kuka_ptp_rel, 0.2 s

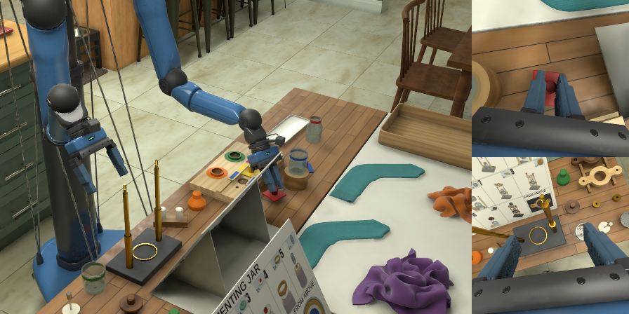R joints 40 -4 143 19 -106 159, 404 -395 275, 60 -8 -80, -13 -99 0, 94. L joints -8 14 77 11 -53 163, 648 105 50, 58 -23 -78, -37 -93 0, 19. Torso joints 717. Base. Camera 1251 -1352 1133, -39 75 -53, 88 48 4

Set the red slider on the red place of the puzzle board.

R: PTP_REL {A1 -0.06, A2 0.00, A3 0.01, A4 -0.05, A5 0.00, A6 0.03}
L: PTP_REL {A1 1.79, A2 -1.40, A3 7.81, A4 4.05, A5 -7.80, A6 -6.54}
L: GRIP(12.9)
